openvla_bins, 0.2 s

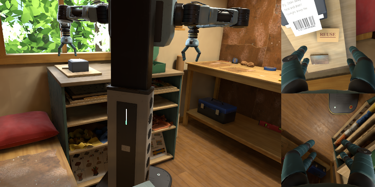R 333 -231 1402, -4 96 29, -95 -12 29, 65, tips 19 -41 131, 19 40 132, -19 40 131, -19 -41 131. L -563 -304 1621, -4 96 29, -96 5 -29, 105, tips 19 60 131, 19 -60 131, -19 -60 131, -19 61 131. Base. Camera 1180, 4 -96 -29

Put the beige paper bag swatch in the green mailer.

128 127 128 128 128 128 149 128 128 128 128 128 128 128 128 128 128 128 128 129 143 129 128 128 128 213 128 124 129 128 136 130 128 135 130 128 121 129 128 128 128
